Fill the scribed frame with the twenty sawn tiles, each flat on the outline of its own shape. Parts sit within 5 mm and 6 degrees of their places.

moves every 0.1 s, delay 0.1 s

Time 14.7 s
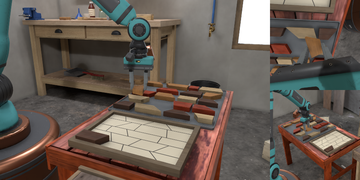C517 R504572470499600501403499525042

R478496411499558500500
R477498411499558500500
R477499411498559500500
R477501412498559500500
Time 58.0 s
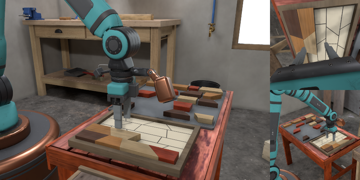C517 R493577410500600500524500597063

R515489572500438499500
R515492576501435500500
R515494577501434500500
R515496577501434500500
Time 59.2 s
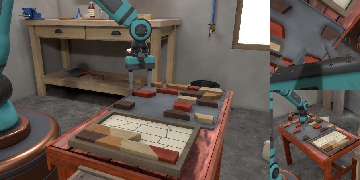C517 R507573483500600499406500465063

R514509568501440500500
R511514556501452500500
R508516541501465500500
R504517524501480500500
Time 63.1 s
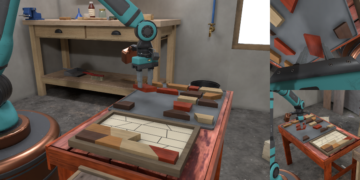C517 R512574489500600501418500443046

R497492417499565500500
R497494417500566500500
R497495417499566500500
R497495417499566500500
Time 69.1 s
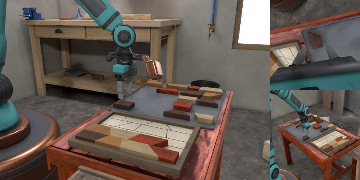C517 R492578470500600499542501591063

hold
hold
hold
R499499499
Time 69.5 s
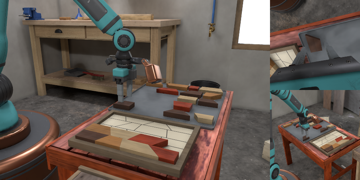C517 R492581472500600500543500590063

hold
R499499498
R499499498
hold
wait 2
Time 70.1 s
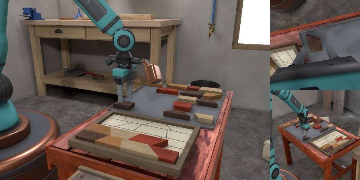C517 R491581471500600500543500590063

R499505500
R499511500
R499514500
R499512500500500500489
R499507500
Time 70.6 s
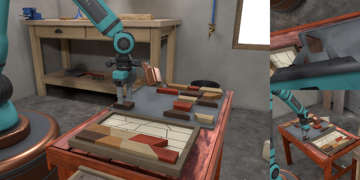C517 R491584471500600500543500590063

hold
hold
R499499500500500500484
hold
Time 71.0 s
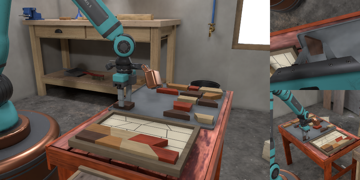C517 R491586471500600500543500590052

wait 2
R499498499
R499494499
R499488499
R500481500
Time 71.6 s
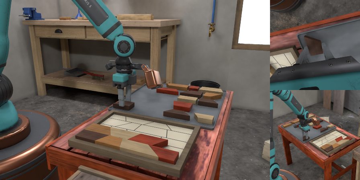C517 R491586471500600500543500590046

R500476498
R503474491
R507475480
R515478462
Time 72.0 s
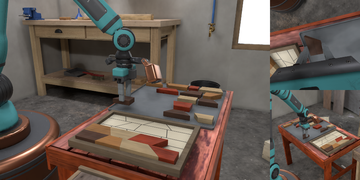C517 R492580471500600500543500590046

R522481445
R528485431
R530488424
R531491420
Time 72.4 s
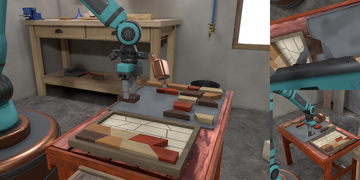C517 R498574456500600500543500590046

R531493419
R532495419
R532496419
R532497419
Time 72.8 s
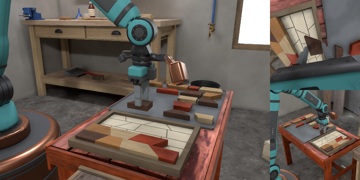C517 R509571430499600501543500590046

R531498419
R531501421
R529505426
R523511440
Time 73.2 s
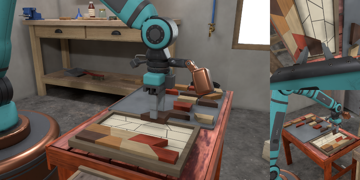C517 R519571405499600501543500590046

R517515457
R510516476
R505514489
R501509497
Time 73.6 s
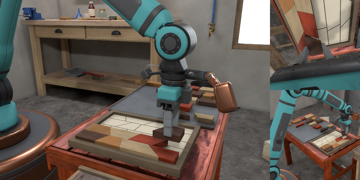C517 R526575388499600500543500590046

R500504500
hold
hold
hold
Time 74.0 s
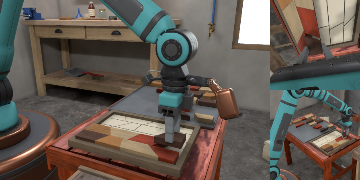C517 R527578387500600500543500590046

hold
hold
hold
R500498502
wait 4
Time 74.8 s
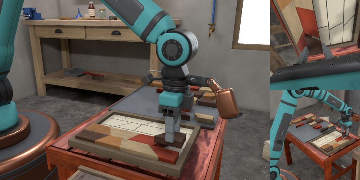C517 R527578388500600500543500590046

R499502500
R499505500
R499507500
R499507501
R497506501
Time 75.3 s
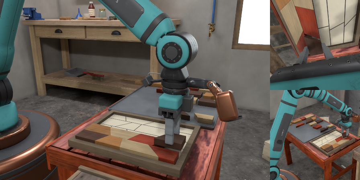C517 R527579387500600500543500590046

R496506501
R496506501
R497506501
R498505500
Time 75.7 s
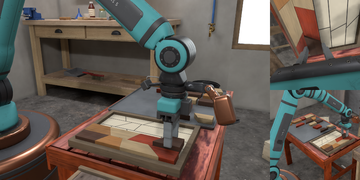C517 R526582388500600500543500590046

R499504499
hold
hold
hold
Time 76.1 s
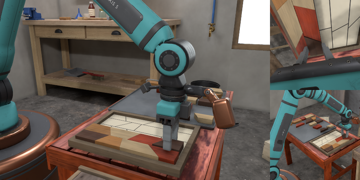C517 R526584387500600500543500590046

hold
R499499500500500499510
R499499500500500499508
hold
hold
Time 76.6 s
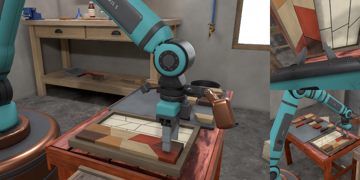C517 R526584387500600500543500590054

R500495501
R500489501
R503481505500500501497
R508474512
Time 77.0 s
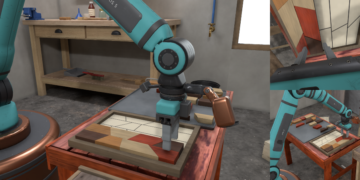C517 R526582387500600500543500590051

R518473525
R529476540
R539483553
R547489563
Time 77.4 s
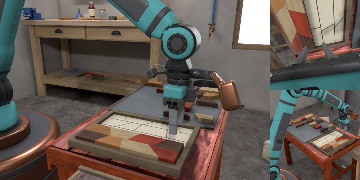C517 R532574396500600500543500590051

R550494568
R551496569
R550500568
R548503565
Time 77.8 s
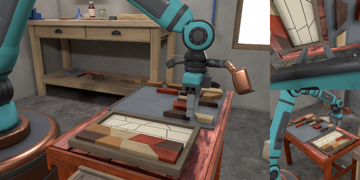C517 R548572417499600500543501590051

R542510557
R532518544501500499500
R520522529
R510520515
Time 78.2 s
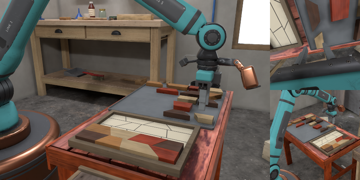C517 R561576435499600500543501590051

R504514506
hold
R499502499
hold
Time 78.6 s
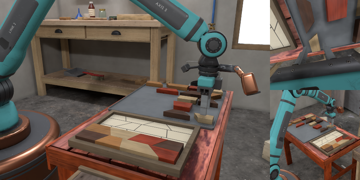C517 R563581438500600500543500590051

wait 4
R499498499
hold
hold
R499506499
R499513500
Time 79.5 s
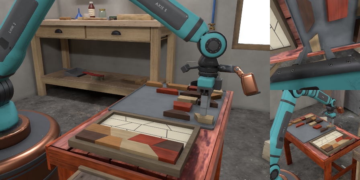C517 R562581438500600500543500590051

R499517500
R499514500500500499489
R499508500
hold
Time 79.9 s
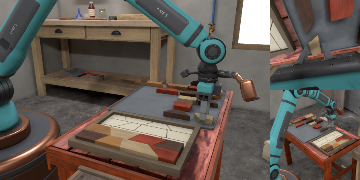C517 R562587438500600500543500590040

hold
R500499499500500500484
hold
hold
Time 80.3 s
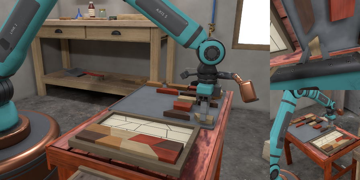C517 R562587438500600500543500590034

hold
R499498500
R499493500
R499487500
R499480500
R498476500500498500500
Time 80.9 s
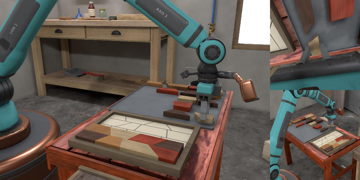C517 R562586438500600500543500590034

R493475500500492500500
R486475501500484500500
R473478502500470500500
R462480503500456500500
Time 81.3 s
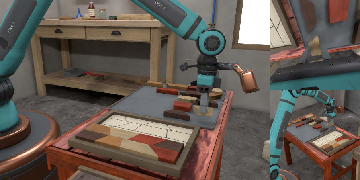C517 R561579438500600500536500593034

R452484503500445500500
R447486503500439500500
R445490504500436500500
R444492504500435500500
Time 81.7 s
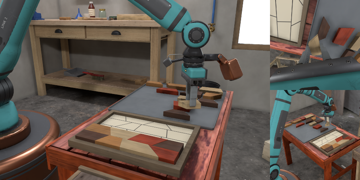C517 R548573439501600500483500598034

R444493504500434501500
R444494504500434501500
R444495504500434501500
R444496505500434501500
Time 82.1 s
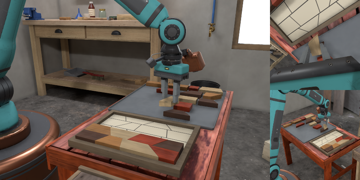C517 R530571440501600500421501561034

R444497505500434501500
R444498505500434501500
R444499504500434501500
R445501504500435501500
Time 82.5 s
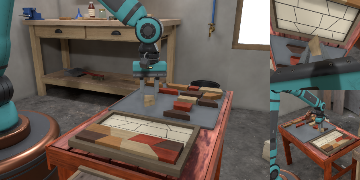C517 R512571441501600500400501491034

R446504503500437501500
R450507503500441501500
R459511503500452501500
R470514503500465500500
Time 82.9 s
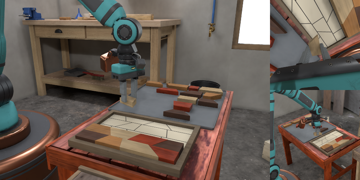C517 R494572442501600500431500428034

R483516502500480500500
R491514501500490500500
R497509500
hold
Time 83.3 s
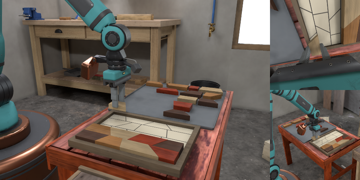C517 R487577442500600500457500410034

hold
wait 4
R500499501
hold
hold
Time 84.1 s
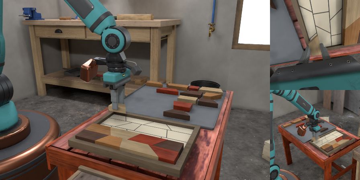C517 R487578443500600500458500409034

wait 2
R499502500
R500506500
R500512500
R500516500
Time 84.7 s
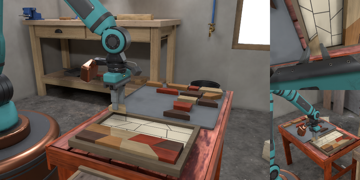C517 R487579443500600500458500409034

R499516501
R498513502
R498508503
hold
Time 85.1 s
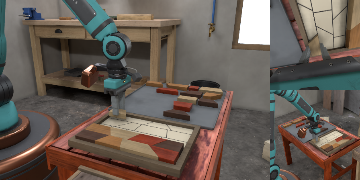C517 R487584443500600500458500409034

hold
R499499501
hold
hold
R499499501500500500510
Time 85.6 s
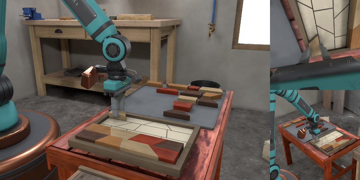C517 R487585443500600500458500409034

R499499501500500500508
hold
hold
R500496499
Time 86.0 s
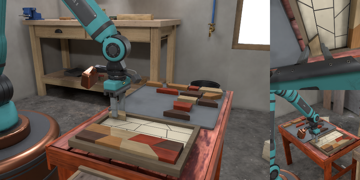C517 R487585444500600500457500409042

R500489499
R503482503500500500509
R508475511
R518473524
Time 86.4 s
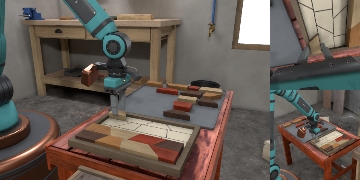C517 R487582444500600500457500409051

R530475540
R541480554
R548486563
R551490568
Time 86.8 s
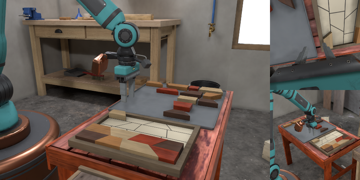C517 R497575457500600499457499410051

R552492570
R552494570
R553496570
R553498570
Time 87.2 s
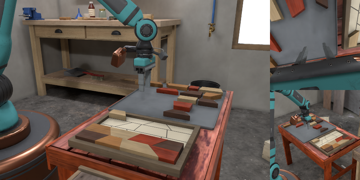C517 R513572479500600499457499410051

R553499570
R552502569
R550506566
R543512558
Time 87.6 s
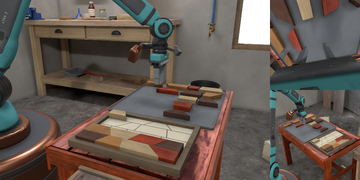C517 R530573502500600499457499410051

R534518545
R522521529
R511519515
R504513506
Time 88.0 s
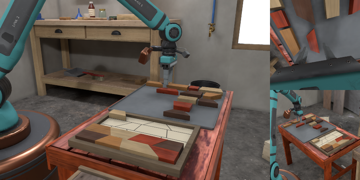C517 R541579517500600499457499410051

R500507501
hold
hold
hold
